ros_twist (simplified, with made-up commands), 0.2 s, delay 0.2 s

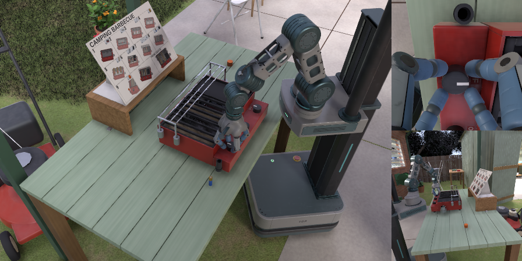R 437 217 112, 0 0 -100, 17 -99 0, 39, tips 0 -29 156, 28 0 156, 0 29 157, -30 0 157. Base. Camera 658 1142 1167, -6 -69 -72, -100 10 -1

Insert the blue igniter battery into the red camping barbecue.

twist: {linear: {x: 0.004, y: 0.010, z: 0.089}, angular: {x: 0.00, y: 0.00, z: 0.00}}
gripper: {position: 0.043}
thumb: {thumb_x: 0.000, thumb_y: -0.002, thumb_z: 0.003}
index: {index_x: 0.000, index_y: 0.000, index_z: 0.003}
middle: {middle_x: 0.000, middle_y: -0.008, middle_z: -0.003}
ring: {ring_x: 0.001, ring_y: 0.000, ring_z: 0.000}
cmd_vel: {linear: {x: 0.000, y: 0.000}, angular: {z: 0.00}}
